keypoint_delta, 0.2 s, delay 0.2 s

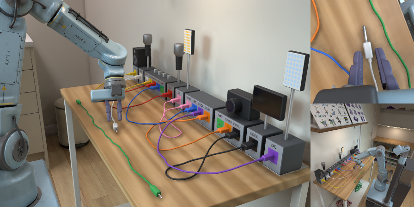R -118 375 919, 10 86 -51, -98 0 -19, 21. Base. Camera 1211, 0 34 94, 100 1 0

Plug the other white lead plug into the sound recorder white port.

R500518495479503501520503508 B500500500
